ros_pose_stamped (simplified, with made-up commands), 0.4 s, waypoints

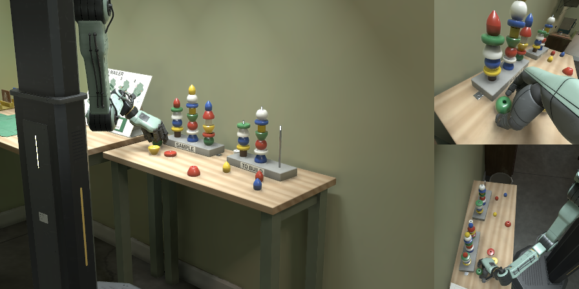R 551 169 31, 43 10 -90, 23 -97 0, 34, tips 20 19 148, 19 93 150, 8 52 89, -13 48 80. Camera -1238 -1545 738, 76 59 -28, 61 -79 0
pose: {position: {x: 0.5513, y: 0.1685, z: 0.0307}, orientation: {x: -0.968, y: -0.112, z: -0.224, w: 0.024}}
gripper: {position: 0.0342}
thumb: {thumb_x: 0.0197, thumb_y: 0.0193, thumb_z: 0.1484}
index: {index_x: 0.0195, index_y: 0.0926, index_z: 0.1501}
middle: {middle_x: 0.0082, middle_y: 0.0525, middle_z: 0.0894}
ring: {ring_x: -0.0134, ring_y: 0.0482, ring_z: 0.0798}

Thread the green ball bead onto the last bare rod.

pose: {position: {x: 0.5526, y: 0.1692, z: 0.0268}, orientation: {x: -0.968, y: -0.112, z: -0.224, w: 0.024}}
gripper: {position: 0.0256}
thumb: {thumb_x: 0.0196, thumb_y: 0.0247, thumb_z: 0.1484}
index: {index_x: 0.0196, index_y: 0.0846, index_z: 0.1501}
middle: {middle_x: 0.0078, middle_y: 0.0524, middle_z: 0.0890}
ring: {ring_x: -0.0134, ring_y: 0.0482, ring_z: 0.0799}
